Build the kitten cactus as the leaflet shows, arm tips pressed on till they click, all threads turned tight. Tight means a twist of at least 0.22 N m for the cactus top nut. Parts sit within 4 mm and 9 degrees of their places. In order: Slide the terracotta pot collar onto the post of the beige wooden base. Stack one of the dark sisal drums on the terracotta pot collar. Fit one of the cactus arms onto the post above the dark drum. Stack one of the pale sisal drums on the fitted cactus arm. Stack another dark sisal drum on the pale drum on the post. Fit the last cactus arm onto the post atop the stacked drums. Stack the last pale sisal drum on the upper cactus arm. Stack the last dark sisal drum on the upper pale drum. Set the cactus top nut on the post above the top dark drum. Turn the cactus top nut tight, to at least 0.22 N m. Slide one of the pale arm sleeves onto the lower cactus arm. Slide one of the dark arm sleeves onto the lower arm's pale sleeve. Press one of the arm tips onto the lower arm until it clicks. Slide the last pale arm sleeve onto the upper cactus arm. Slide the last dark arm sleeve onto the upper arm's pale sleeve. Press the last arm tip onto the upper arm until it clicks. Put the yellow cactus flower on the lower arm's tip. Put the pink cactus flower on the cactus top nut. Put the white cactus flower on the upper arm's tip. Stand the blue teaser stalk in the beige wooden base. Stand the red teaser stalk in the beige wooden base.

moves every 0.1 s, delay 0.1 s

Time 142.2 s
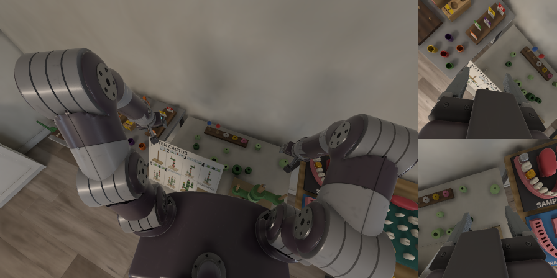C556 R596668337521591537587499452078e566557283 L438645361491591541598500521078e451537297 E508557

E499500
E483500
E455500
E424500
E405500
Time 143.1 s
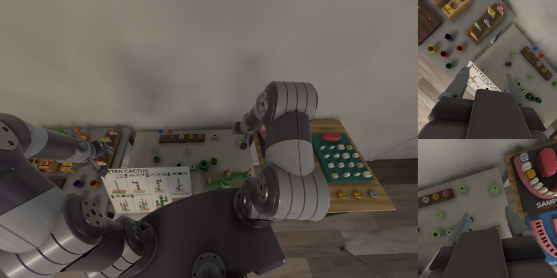C556 R539668370502591542600499496078e536557308 L387645320474591533578500562078e427537269 E482557

hold
hold
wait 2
L501500500500501500500
L502503505499504501500
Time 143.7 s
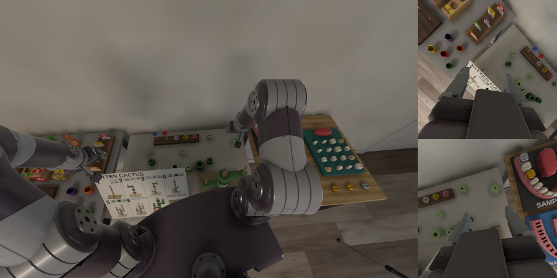C556 R534668371501591543600499499078e534557309 L384645317473591532576500565078e426537266 E480557

L504508512498508502500
L507513519498513503500
L508516526497516504500
L509518528497518504500
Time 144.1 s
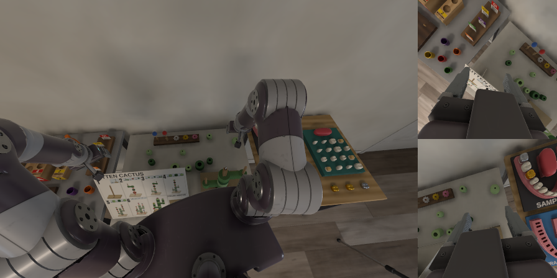C556 R534668371501590543600499499078e534557309 L385649322474591533583503555078e424539271 E480557

L511519529498519505500
L511519529499518505500
L511519531500518504500
L512520531500518504500
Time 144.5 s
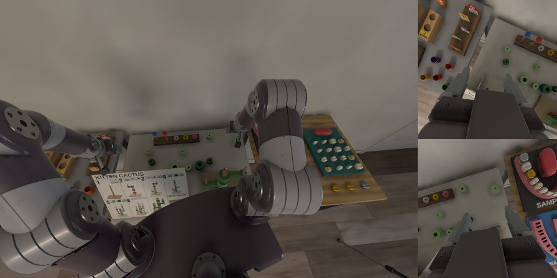C556 R534668371501590543600499499078e534557309 L389657335478591536595511530078e421546282 E480557

L512520531501519504500
L512521531502519503500
L513522530502519503500
L516523528501519503500
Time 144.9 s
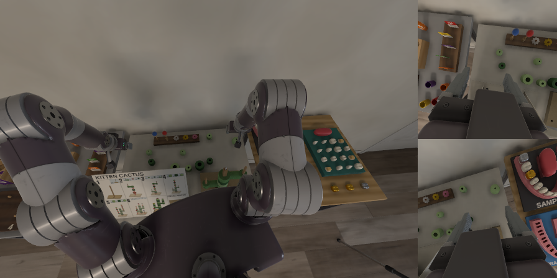C556 R534668371501590543600499499078e534557309 L394667348484589542599516504078e419554294 E480557

L518524525501519502500
L520526522501519501500
L522526518500519501500
L525527513499519501500
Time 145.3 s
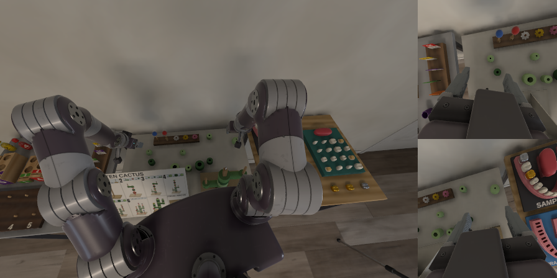C556 R534668371501590543600499499078e534557309 L402678360494589545595519476078e418564304 E480557

L527528507499519500500
L529528502499519499500
L530527497498518498500
L531526492496519498500
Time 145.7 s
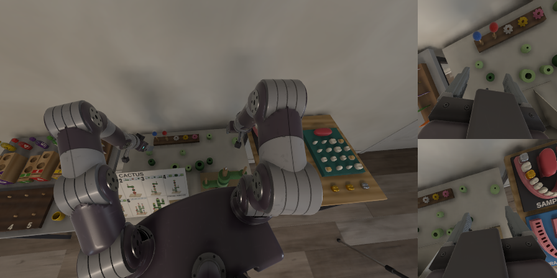C556 R534668371501591543600499499078e534557309 L413691363506590543584518449078e419575311 E480557

L529524488496518498500
L529524486496518497500
L529523484496518497500
L528523484496518498500
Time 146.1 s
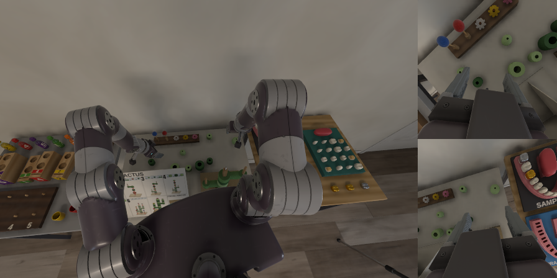C556 R534668371501591543600499499078e534557309 L426702359520592534567512427078e422583316 E480557

L528523484496518498500
L527523484496518498500
L526525485496518498500
L523525486497517498500
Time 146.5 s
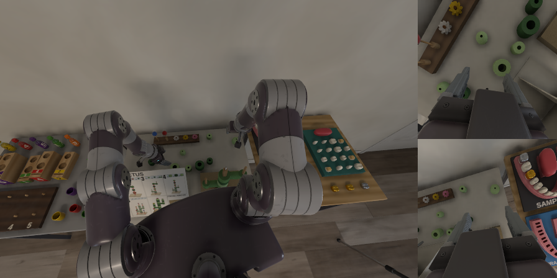C556 R534668371501591543600499499078e534557309 L438712352531593521545505411078e425592320 E480557

L519524488497515498500
L513520492498509499500
L507515495
L502507497501501500500
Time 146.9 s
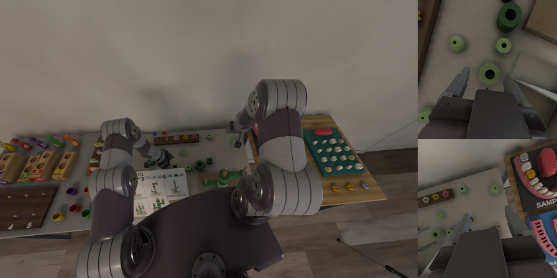C556 R534668371501591542600499499078e534557309 L446723348537593509525499403078e429603323 E480557

L500502498
hold
hold
hold
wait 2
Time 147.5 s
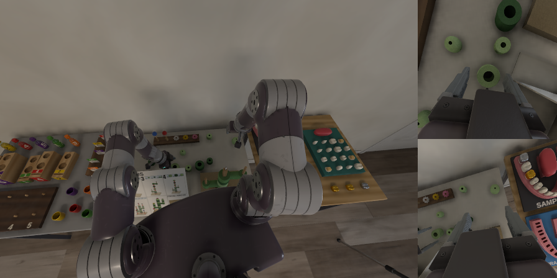C556 R534668371501591542600499499078e534557309 L447725347537593509525500403078e429605323 E480557

L501500498
L501501496
L501502495
L500503496
L500505498
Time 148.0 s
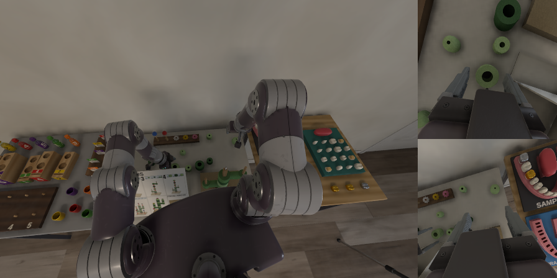C556 R534668371501591542600499499078e534557309 L447726346537593510525500403078e429605323 E480557

L500505499
L500505499
L500505499
L500505499
